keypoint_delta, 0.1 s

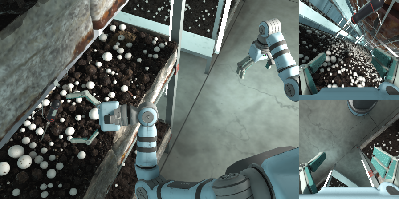R 435 990 914, 0 100 0, -94 0 -33, 120. L -237 782 535, -100 1 -6, -5 -68 73, 120. Camera 2116, 0 79 61, 100 0 0

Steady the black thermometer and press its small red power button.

R500500500500500500500500500 L505505474515487522492434483
